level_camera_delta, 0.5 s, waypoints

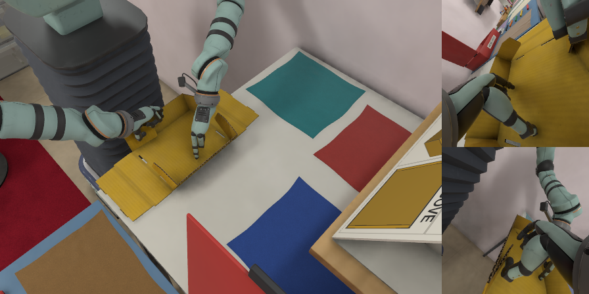R -194 742 595, 18 96 19, 69 -27 68, 27, tips 12 12 90, 13 67 91, 5 37 63. L -64 769 567, -1 100 -1, 17 1 99, 58, tips 13 10 102, 13 -86 105, 5 -37 63. Base. Camera 780, -1 81 58, 100 1 0

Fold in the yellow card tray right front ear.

R506489466501526498499t501500500i500500500m500500500 L500508502501500500485t501496501i501512503m500500500 B500500500
